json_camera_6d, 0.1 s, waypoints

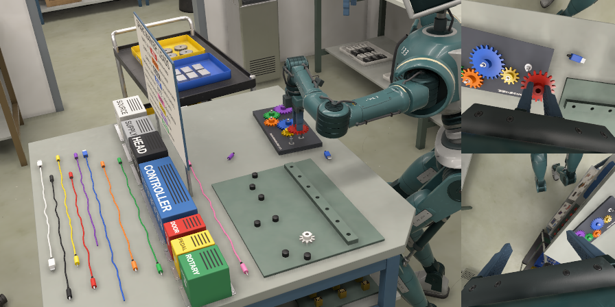R 433 -532 2019, 8 85 52, -38 51 -77, 110. L 222 -94 1838, 8 85 52, 24 49 -84, 21. Base. Camera 986, -8 -85 -52
{"right": {"position": [0.433, -0.532, 2.019], "rotation": [0.920, 0.136, -0.368, -0.383, 0.510, -0.770], "gripper": 0.110}, "left": {"position": [0.222, -0.094, 1.838], "rotation": [0.966, -0.197, 0.165, 0.242, 0.488, -0.838], "gripper": 0.021}, "base": [0.000, 0.000, 0.000]}

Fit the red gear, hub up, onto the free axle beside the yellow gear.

{"right": {"position": [0.433, -0.532, 2.018], "rotation": [0.920, 0.136, -0.368, -0.384, 0.509, -0.771], "gripper": 0.110}, "left": {"position": [0.235, -0.101, 1.871], "rotation": [0.969, -0.193, 0.153, 0.231, 0.495, -0.838], "gripper": 0.000}, "base": [0.000, 0.000, 0.000]}
